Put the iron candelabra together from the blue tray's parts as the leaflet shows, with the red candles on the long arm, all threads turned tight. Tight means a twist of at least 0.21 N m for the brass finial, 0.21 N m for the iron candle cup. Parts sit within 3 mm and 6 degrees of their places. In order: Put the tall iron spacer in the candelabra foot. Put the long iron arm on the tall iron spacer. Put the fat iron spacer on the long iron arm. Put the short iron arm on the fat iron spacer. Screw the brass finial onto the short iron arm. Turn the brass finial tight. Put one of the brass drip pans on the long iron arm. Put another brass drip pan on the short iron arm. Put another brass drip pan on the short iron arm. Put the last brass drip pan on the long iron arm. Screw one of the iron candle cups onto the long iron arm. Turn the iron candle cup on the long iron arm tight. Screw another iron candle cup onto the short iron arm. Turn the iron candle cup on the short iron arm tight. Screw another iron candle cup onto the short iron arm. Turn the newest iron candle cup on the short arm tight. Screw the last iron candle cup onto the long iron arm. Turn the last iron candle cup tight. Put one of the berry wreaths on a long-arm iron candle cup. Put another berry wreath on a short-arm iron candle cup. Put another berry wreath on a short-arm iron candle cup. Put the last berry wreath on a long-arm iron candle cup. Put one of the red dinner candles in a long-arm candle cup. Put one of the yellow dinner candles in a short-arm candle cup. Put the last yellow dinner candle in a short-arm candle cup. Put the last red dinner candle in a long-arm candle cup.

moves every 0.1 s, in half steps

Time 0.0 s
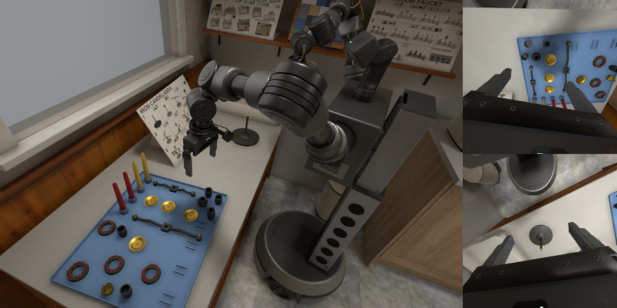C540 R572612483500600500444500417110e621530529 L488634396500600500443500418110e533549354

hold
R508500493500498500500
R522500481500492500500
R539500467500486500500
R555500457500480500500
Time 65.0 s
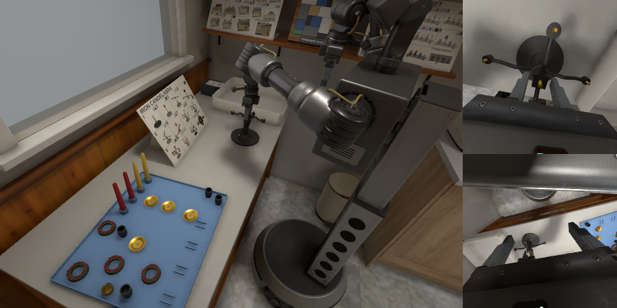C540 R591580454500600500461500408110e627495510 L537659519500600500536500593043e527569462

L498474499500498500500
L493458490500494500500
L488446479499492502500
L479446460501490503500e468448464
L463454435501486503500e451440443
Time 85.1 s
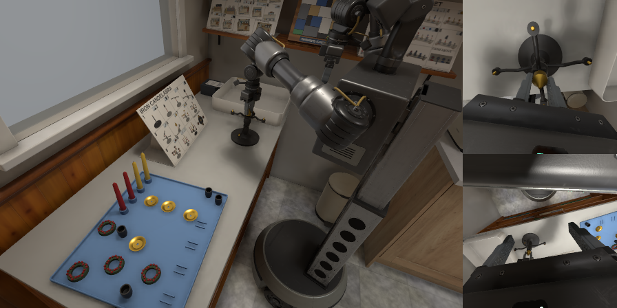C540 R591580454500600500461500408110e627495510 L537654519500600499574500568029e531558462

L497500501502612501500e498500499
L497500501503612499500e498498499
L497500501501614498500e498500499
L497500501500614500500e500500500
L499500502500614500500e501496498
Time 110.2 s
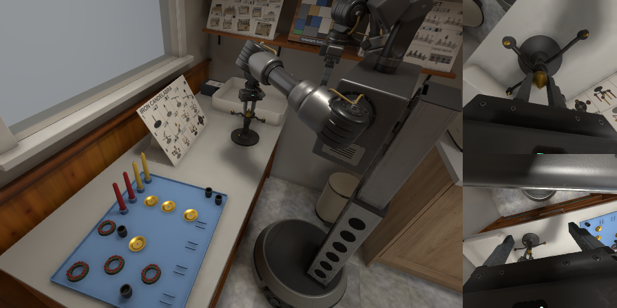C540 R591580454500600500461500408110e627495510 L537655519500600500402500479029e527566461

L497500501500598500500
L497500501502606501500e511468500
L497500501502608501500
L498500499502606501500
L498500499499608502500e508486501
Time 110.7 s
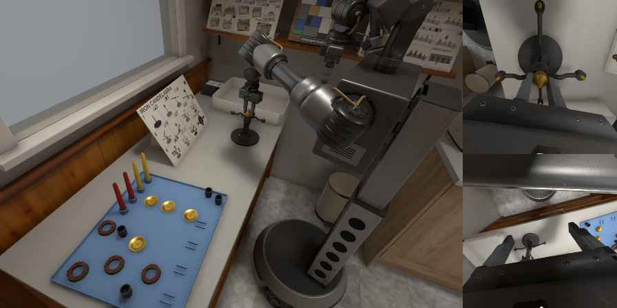C540 R591580454500600500461500408110e627495510 L537655519501600500424501565029e530560461

L498500499499606502500e505498502
L497500501500608500500e502502501
L497500501500606500500
L497500501502604501500e500496500
L497500501502606501500e496502498
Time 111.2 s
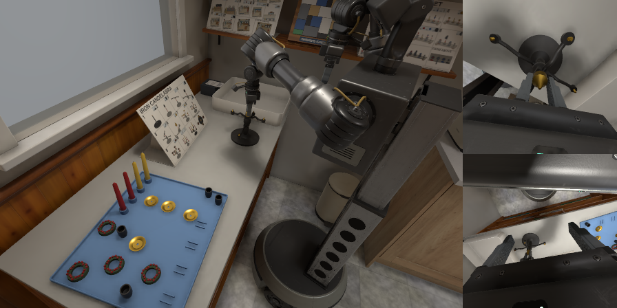C540 R591580454500600500461500408110e627495510 L537655519500600499511500599029e531559462

L497500501502606501500e496500498
L497500501500606500500e502498501
L497500501500604500500e498502499
L497500501500606500500e495502496
L497500501500606500500e497500497
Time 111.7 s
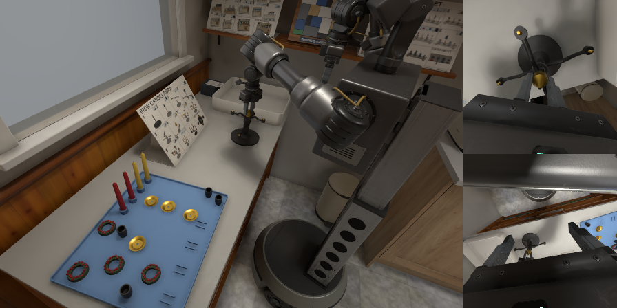C540 R591580454500600500461500408110e627495510 L537655519500600499587500548029e531560462

L497500501501606498500e500498500
L497500501501604498500e498500499
L498500499502594501500
L498500499502580501500e497496497
L498500499500566500500
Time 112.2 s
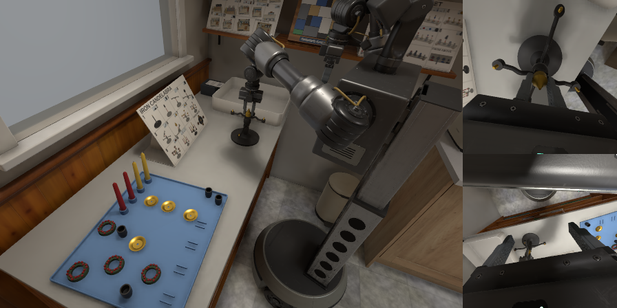C540 R591580454500600500461500408110e627495510 L537655519500600500594500465029e531559462

L498500499500556500500e502498501
L497500501500546500500e501504503
L499500502500532500500
L497500501500516500500e499506502
L498500499
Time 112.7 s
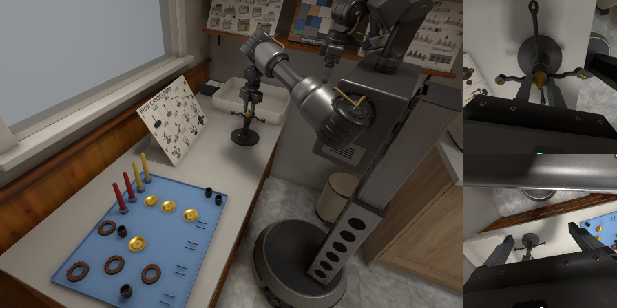C540 R591580454500600500461500408110e627495510 L537655519500600500576500435029e531559462

hold
hold
L498500499500522500500
L498500499500540500500e502498501
L497500501500536500500
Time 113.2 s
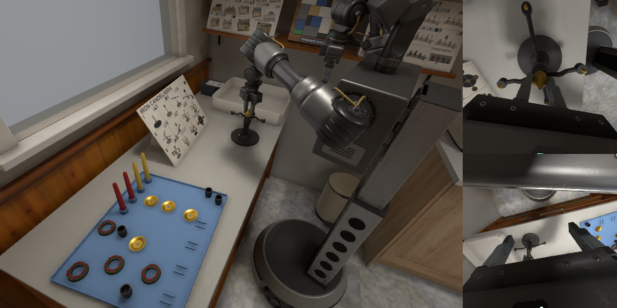C540 R591580454500600500461500408110e627495510 L537655519500600500566500425029e530559462

L499500502500520500500e496506498
hold
hold
hold
L499500502500502500515
hold
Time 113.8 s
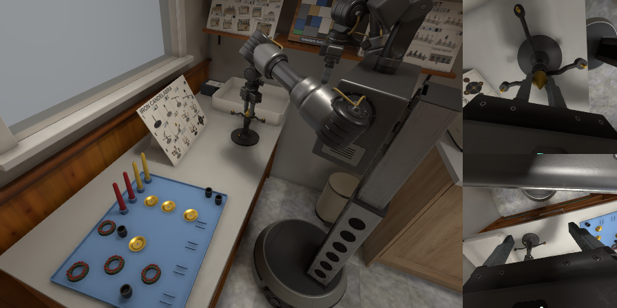C540 R591580454500600500461500408110e627495510 L537655519500600500560500420029e530560462

hold
hold
L501498498
L500486496
L493476492501496498500
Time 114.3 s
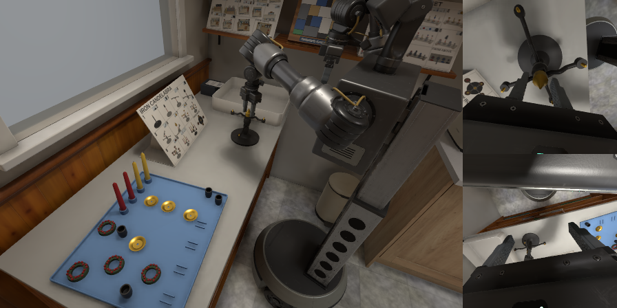C540 R591580454500600500461500408110e627495510 L537654519500600500559500419044e530559461

L479478479503492497500
L461486465504490495500
L442498448504486495500
L428506435505482494500
L421514427506478492500
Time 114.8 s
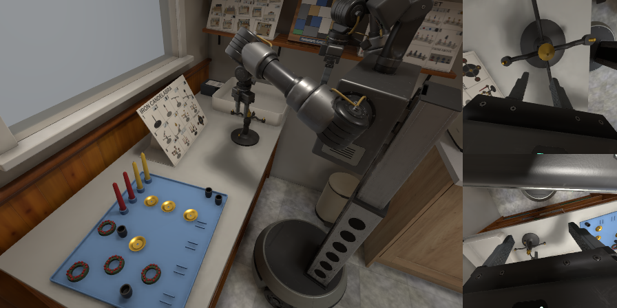C540 R591580454500600500461500408110e627495510 L525652508504600504568500426044e516557449

L420516424508478493500
L421518423508478493500
L421518423508480493523
L423518423508480493500
L423518422508480493500
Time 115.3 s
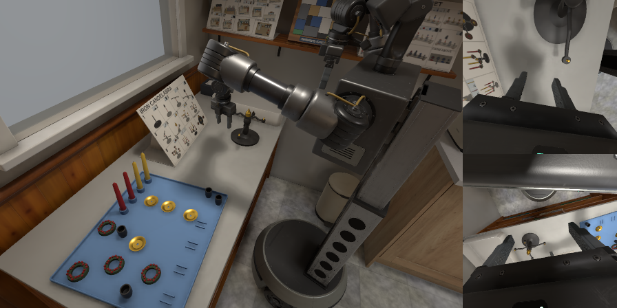C540 R591580454500600500461500408110e627495510 L504656488509599512581500441058e497561424

L424518420510478493500
L425518418509478495500
L427518419509480495500e474514403
L430518418509480495500
L430516418509478495500
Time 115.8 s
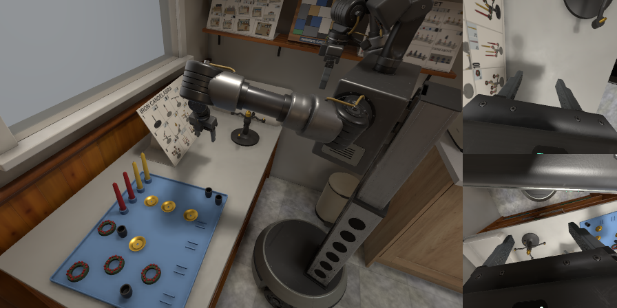C540 R591580454500600500461500408110e627495510 L485661467511597522590500457067e488566396

L430518416510478498500
L431518414510480498500
L434518413510480498500
L434516413510478498500
L436518414510478498500
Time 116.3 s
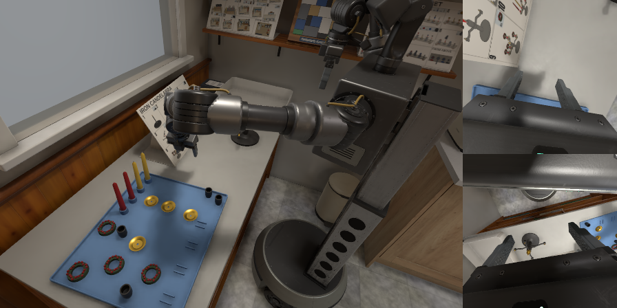C540 R591580454500600500461500408110e627495510 L466666444508594533597500476067e487572372

L437518412510478498500
L437518410510480498500
L436516408512480499500
L440518409511480500500
L441518407511478500500
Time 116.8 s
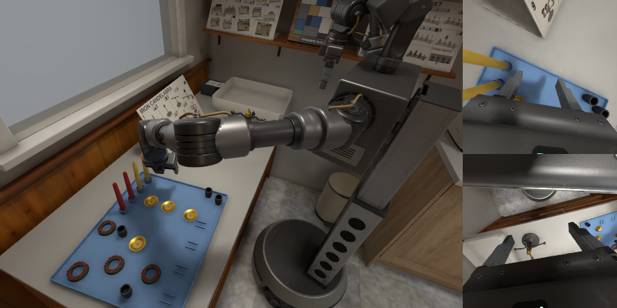C540 R591580454500600500461500408110e627495510 L449670420502590543600500495067e491578353

L445520414509480500500
L450524425508482501500
L460526443508486501500
L475526462504490502500
L489524482502492501500
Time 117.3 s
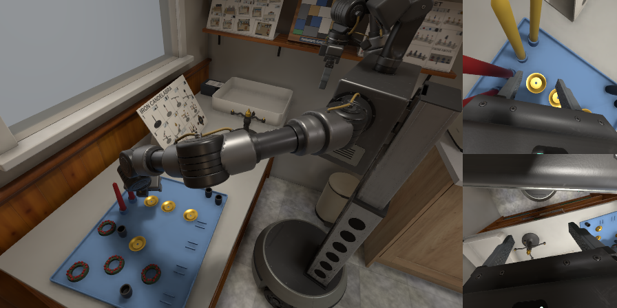C540 R591580454500600500461500408110e627495510 L438677403496587549600500509067e493584346

L496518494
L500512500
hold
hold
L500500500
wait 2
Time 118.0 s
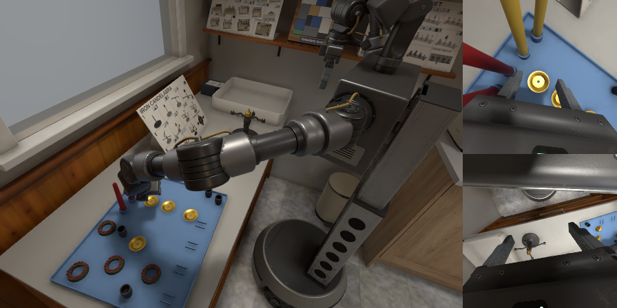C540 R591580454500600500461500408110e627495510 L437680402495587549599500511067e493586346

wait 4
L501498503
hold
hold
hold
L503510499
L503520499
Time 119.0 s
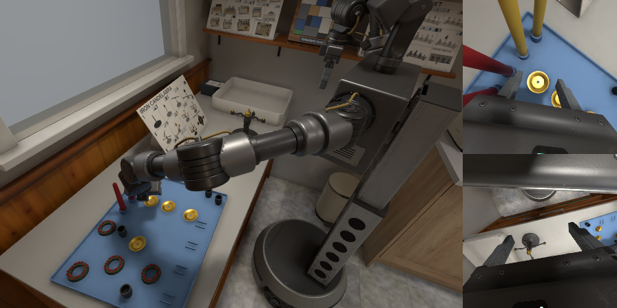C540 R591580454500600500461500408110e627495510 L438681402495587549599500511067e493587347

L503528499
L503532499
L503530499
L503526499
L500516500
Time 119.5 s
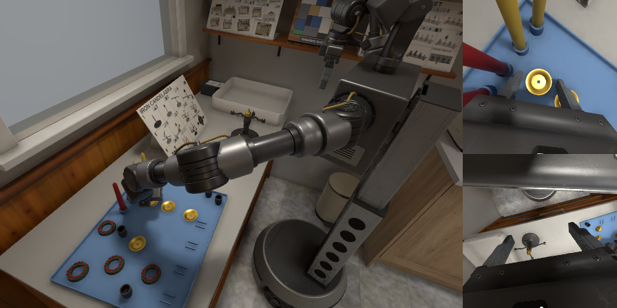C540 R591580454500600500461500408110e627495510 L438689402495587549599500511067e493591349

L502512501
hold
L500504500
hold
L500500500500500500476
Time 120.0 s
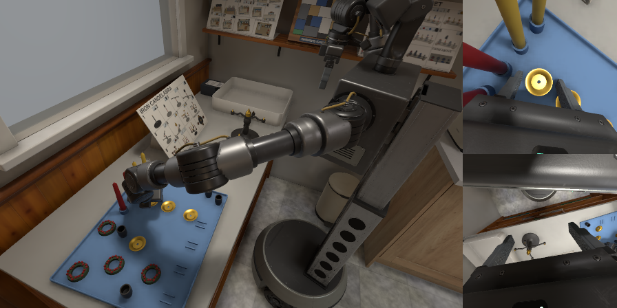C540 R591580454500600500461500408110e627495510 L438690402495587549599500511067e493592349

hold
hold
hold
hold
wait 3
L503484503
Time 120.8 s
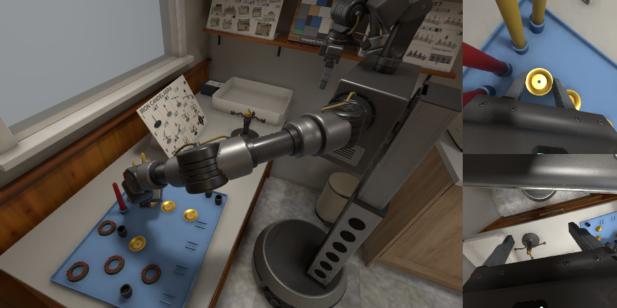C540 R591580454500600500461500408110e627495510 L438690402495587549599500511051e493592349

L507470510
L516460527500502500500
L528460545
L540462571500504500500
L550464588500506500500
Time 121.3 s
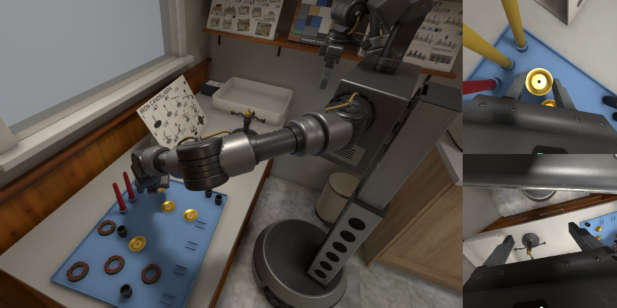C540 R591580454500600500461500408110e627495510 L445680414495587549600500509051e493587347

L555466597
L557468598500504500500
L558468596500504500500
L558468596501506498500e485482544
L558468596
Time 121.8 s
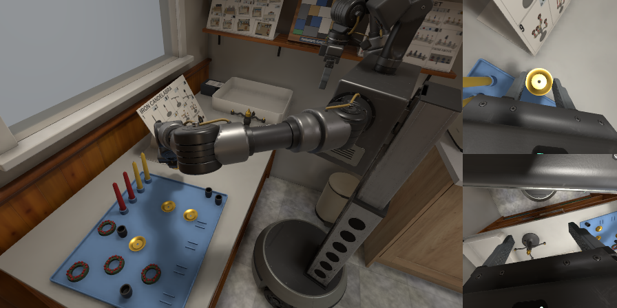C540 R591580454500600500461500408110e627496510 L460672439498587549600500505051e490583355

L558470596500504500500
L560470595500506500500
L560470595
L561470593500504500500
L560468591500504500500e491484573
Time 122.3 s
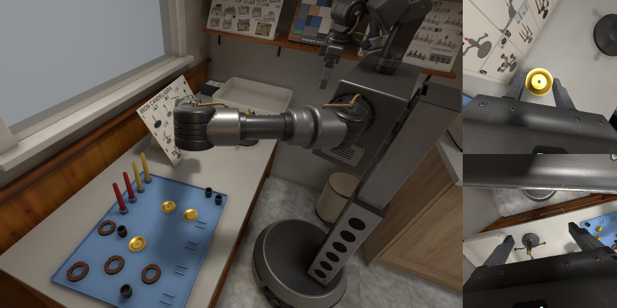C540 R591580454500600500461500408110e627496510 L476664464500587549600500501051e486580371

L562468592500506500500e493480578
L565470593e497480584
L565470593502504501500e502482589
L567470590502504501500
L567468590500504500500
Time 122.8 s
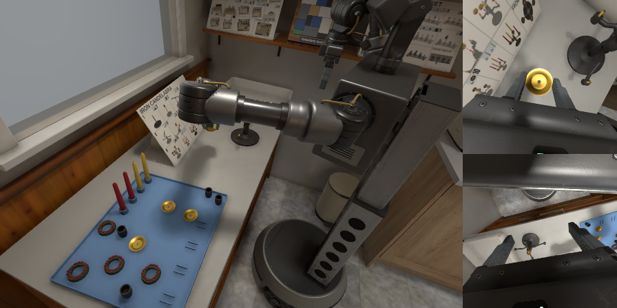C540 R591580454500600500461500408110e627496510 L493656488501587550600500497051e486575393

L572468589500506500500
L569470586
L571468585500504500500
L574470584500504500500
L575472582500504500500e537478589
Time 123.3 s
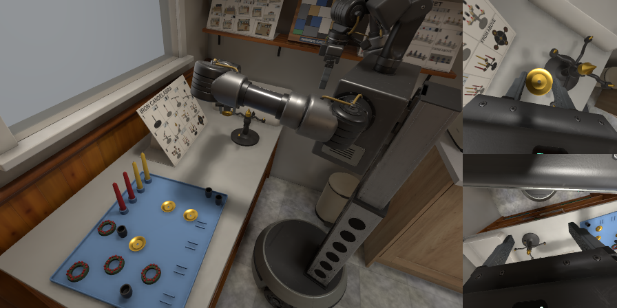C540 R591580454500600500461500408110e627495510 L512648511503587549600500493051e492571417

L579474582500504500500e543478590
L578476581502504501500e548482588
L579482582502504501500
L581488583500506500500
L579500582
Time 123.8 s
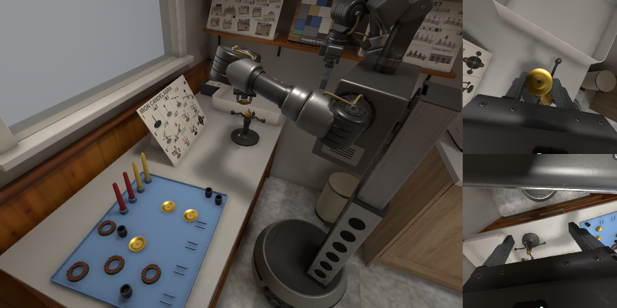C540 R591580454500600500461500408110e627495510 L533644533506587549599500489051e506567441

L577512578500504500500
L569532571502504501500
L559548559502504501500
L539558540
L522560523502502501500
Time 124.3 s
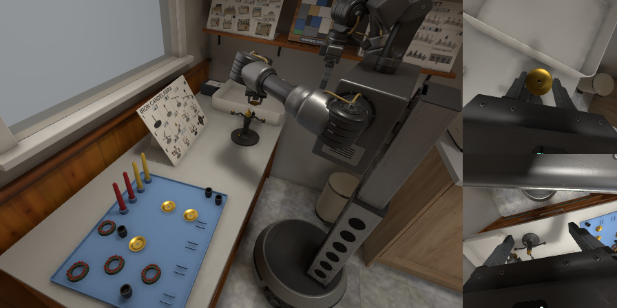C540 R591580454500600500461500408110e627495510 L548655548507587549599500486051e522575458

L508556510
L501546503500502500500
L500530500
L500514500
hold
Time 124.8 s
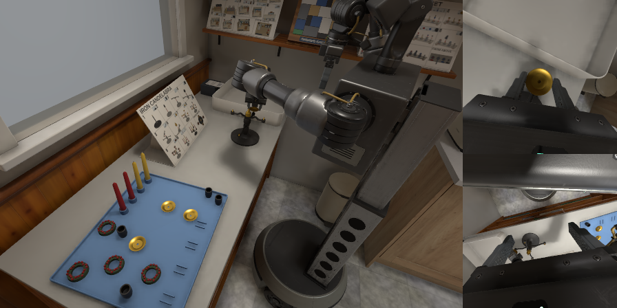C540 R591580454500600500461500408110e627495510 L549663549507587549599500485051e524582460

hold
L501500498
hold
hold
L500500500
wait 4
L499500502
L501504503
L502508501
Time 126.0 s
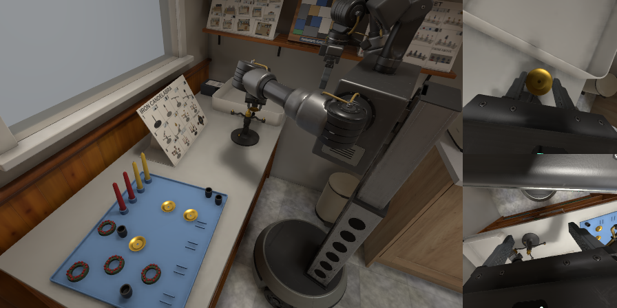C540 R591580454500600500461500408110e627495510 L549664549507587549599500485051e524583460

L500510500
L498508499
L500510500
L500508500
L500508500
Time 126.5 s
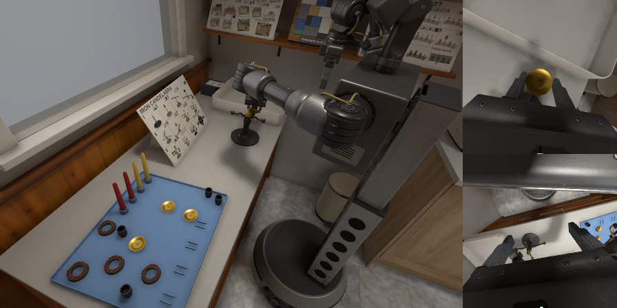C540 R591580454500600500461500408110e627495510 L549667549507587549599500485051e525585460

L500508500
L500506500
hold
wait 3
L500500500500500500516
hold
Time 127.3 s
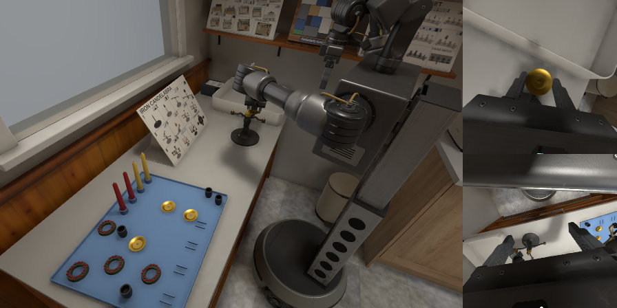C540 R591580454500600500461500408110e627495510 L549668549507587549599500485051e525586460

hold
hold
hold
hold
L500492496
L499478487
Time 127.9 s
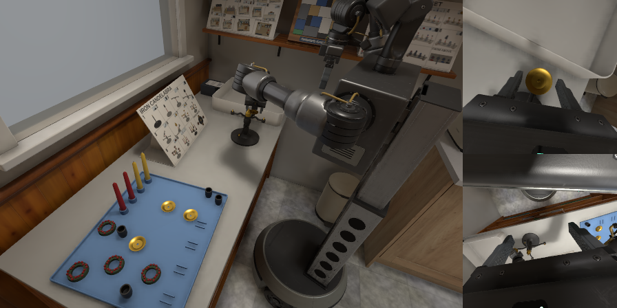C540 R591580454500600500461500408110e627495510 L549667549507587549599500485067e524585460

L495460476
L493444466500498500500
L486434452498496499500
L479430436496494500500
L468436420496492500500
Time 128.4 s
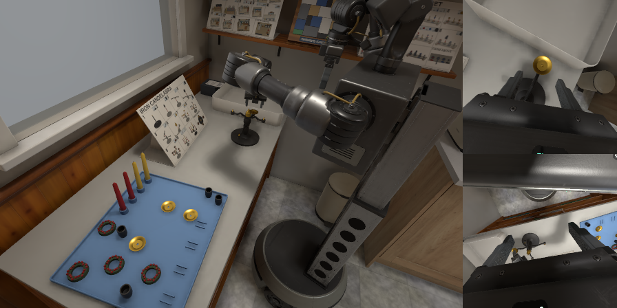C540 R591580454500600500461500408110e627495510 L545651536505588548599501488067e515574452

L460450409494490499500e446448434
L450464403494490499500
L444480400494490499500
L442494399494492499500
L438504400494492499500
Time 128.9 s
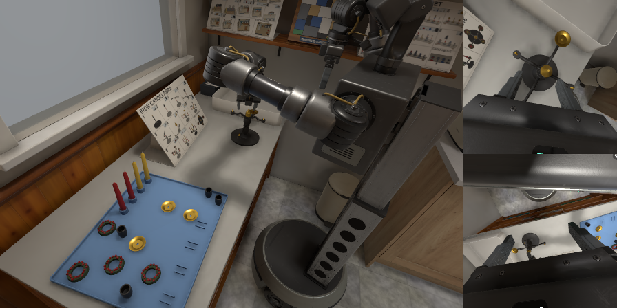C540 R591580454500600500461500408110e627495510 L532645511501589545600500497067e500566432

L436510399494490499500
L436516399494490499500e460500409
L437520401494490499500e465500407
L436524403496490500500
L436526403494490499500
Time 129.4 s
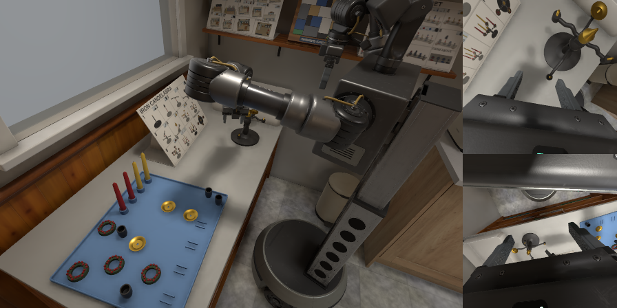C540 R591580454500600500461500408110e627496510 L515649485498591541600500506067e490566408

L436528403494492499500
L436528403494492499500
L438528404496490500500
L437526406496490500500e497512404
L439526407494490499500e502508404
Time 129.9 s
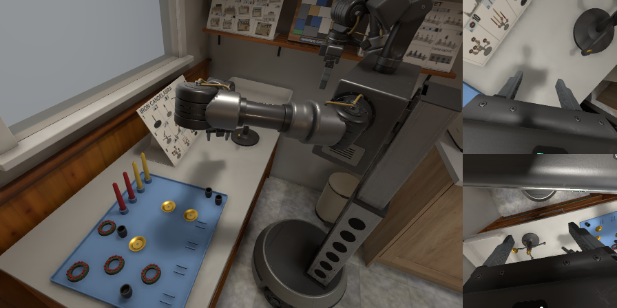C540 R591580454500600500461500408110e627495510 L498656460495593536599500514067e486571381

L437524406494490499500e507512407
L439526407496490500500e512516411
L435526405496490500500
L437526406494492499500
L438526404495492498500
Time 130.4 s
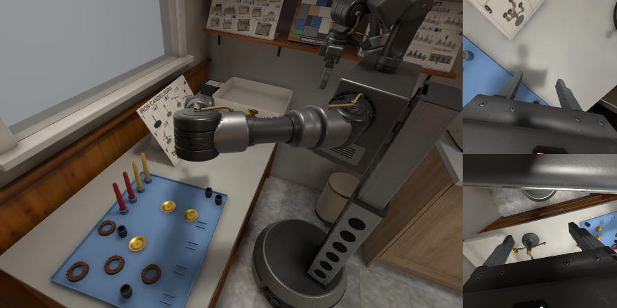C540 R591580454500600500461500408110e627495510 L481663435493595531597500522067e489575358

L437526406496490498500
L437526406496490500500
L436526403494490499500
L438526404494490499500e522506457
L439528407496490500500e519502463
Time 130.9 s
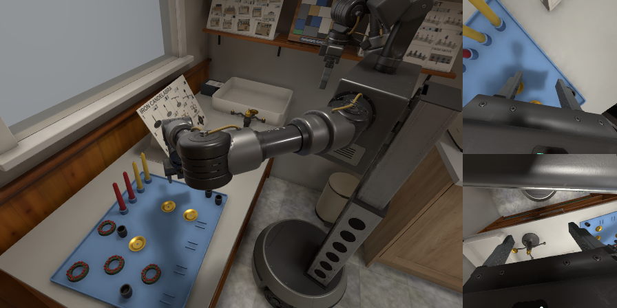C540 R591580454500600500461500408110e627495510 L464671410492596527595500531067e495579342

L444530415496490500500e513508471
L455532429496492498500
L468532450
L480530471497496501500
L492522488
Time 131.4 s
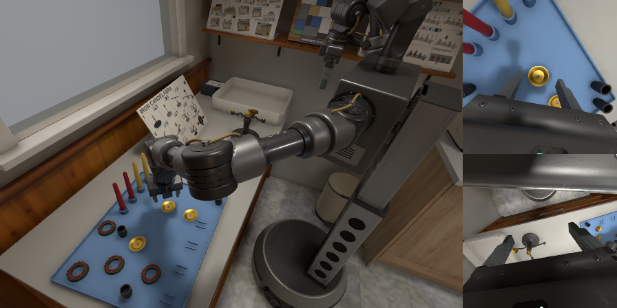C540 R591580454500600500461500408110e627495510 L455679396491597524593500536067e497582338

L499514497
L500506500
hold
L500500500
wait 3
L502510501
